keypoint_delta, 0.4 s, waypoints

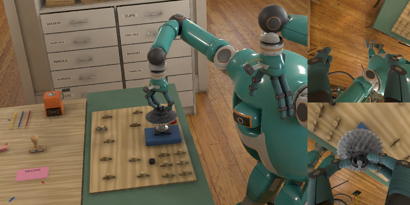R -38 938 1697, 1 100 -1, -73 1 69, 33, tips 0 -25 129, 12 25 130, -12 25 130. L 269 622 1127, 0 100 0, -42 0 91, 126, tips 0 75 145, 12 -74 147, -12 -74 147. Base. Camera 1092, -3 47 88, 100 7 0

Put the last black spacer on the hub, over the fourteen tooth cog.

R498502499490500511511499490t500505498i500497499m500495498 L500500500 B500500500
